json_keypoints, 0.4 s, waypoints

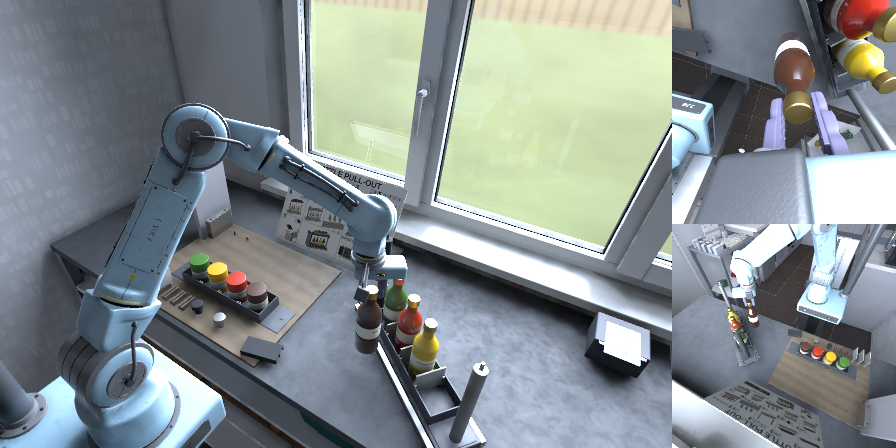R 463 -275 276, 0 1 -100, 57 -82 -1, 27. Base. Camera -80 -539 886, 69 43 -58, 54 -84 1
{"arm": {"points": [463.8, -275.4, 395.8, 449.8, -255.5, 276.0, 476.7, -294.1, 275.6]}, "base": [0.0, 0.0, 0.000]}

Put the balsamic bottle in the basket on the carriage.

{"arm": {"points": [416.2, -408.2, 409.2, 404.1, -391.2, 289.2, 428.2, -424.7, 289.1]}}
